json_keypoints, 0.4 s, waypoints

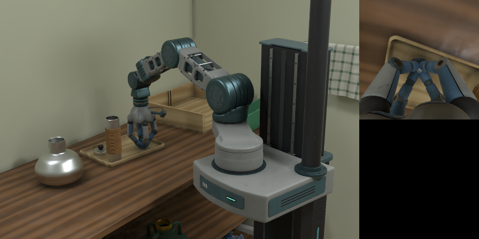R -27 -641 29, 0 0 -100, 95 -31 0, 7, tips 0 -13 157, 13 0 157, 0 13 157, -12 0 157. Base. Camera 1055 1039 813, -57 -75 -33, -79 61 -2
{"arm": {"points": [-27.4, -640.5, 149.4, -40.1, -636.6, 29.4, -14.7, -644.8, 29.4], "thumb": [0.0, -12.8, 156.6], "index": [13.1, 0.0, 157.0], "middle": [0.0, 12.9, 156.8], "ring": [-12.5, 0.0, 157.0]}, "base": [0.0, 0.0, 0.000]}

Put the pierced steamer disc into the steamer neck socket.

{"arm": {"points": [-17.2, -647.9, 206.7, -26.8, -645.0, 86.8, -7.8, -651.2, 86.7], "thumb": [0.0, -4.1, 151.9], "index": [-1.6, 0.0, 149.0], "middle": [0.0, -0.4, 149.2], "ring": [2.0, 0.0, 149.1]}}
